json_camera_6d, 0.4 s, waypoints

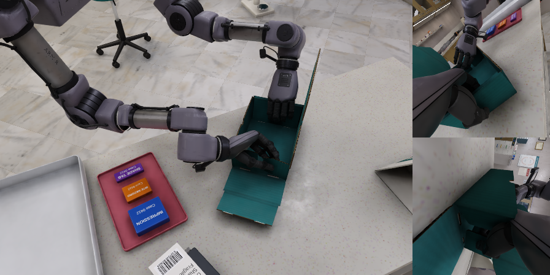R 169 72 835, 82 58 4, 45 -68 58, 0, tips 12 40 123, 21 52 125, 5 52 125, -11 52 121, -29 49 110. L 214 -74 971, 12 71 70, 36 -68 64, 21, tips 15 -31 123, 22 -67 124, 5 -67 124, -12 -66 121, -32 -66 109. Base. Camera 1487, -6 -65 -75
{"right": {"position": [0.169, 0.072, 0.835], "rotation": [-0.358, 0.453, 0.817, 0.452, -0.681, 0.576], "gripper": 0.000, "thumb": [0.012, 0.040, 0.123], "index": [0.021, 0.052, 0.125], "middle": [0.005, 0.052, 0.125], "ring": [-0.011, 0.052, 0.121], "little": [-0.029, 0.049, 0.110]}, "left": {"position": [0.214, -0.074, 0.971], "rotation": [-0.927, -0.173, 0.332, 0.356, -0.684, 0.637], "gripper": 0.021, "thumb": [0.015, -0.031, 0.123], "index": [0.022, -0.067, 0.124], "middle": [0.005, -0.067, 0.124], "ring": [-0.012, -0.066, 0.121], "little": [-0.032, -0.066, 0.109]}, "base": [0.000, 0.000, 0.000]}

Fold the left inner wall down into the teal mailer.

{"right": {"position": [0.165, 0.076, 0.841], "rotation": [-0.331, 0.471, 0.817, 0.449, -0.683, 0.576], "gripper": 0.000, "thumb": [0.019, 0.069, 0.109], "index": [0.020, 0.036, 0.117], "middle": [0.005, 0.045, 0.120], "ring": [-0.011, 0.048, 0.120], "little": [-0.029, 0.049, 0.110]}, "left": {"position": [0.211, -0.068, 0.983], "rotation": [-0.930, -0.178, 0.322, 0.359, -0.632, 0.687], "gripper": 0.005, "thumb": [0.018, -0.057, 0.113], "index": [0.021, -0.055, 0.121], "middle": [0.005, -0.064, 0.123], "ring": [-0.012, -0.063, 0.120], "little": [-0.033, -0.067, 0.109]}, "base": [0.000, 0.000, 0.000]}
